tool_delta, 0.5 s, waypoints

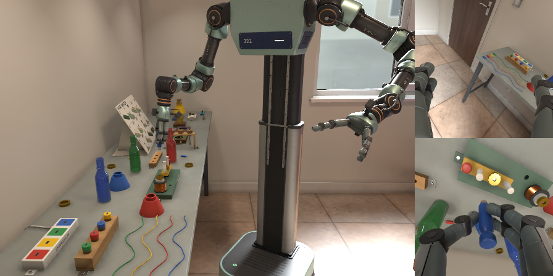R -212 399 1338, -16 98 -13, 41 -5 -91, 9, tips 0 -14 145, 12 11 146, -12 13 146. L 367 276 887, -79 29 -54, -61 -32 73, 126, tips 0 75 145, 12 -74 147, -12 -74 147. Base. Camera 577, -1 28 96, 100 2 0

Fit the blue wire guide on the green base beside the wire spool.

R510604541489503430491t500506497i500495498m500494498 L500499500500500500500 B500500500
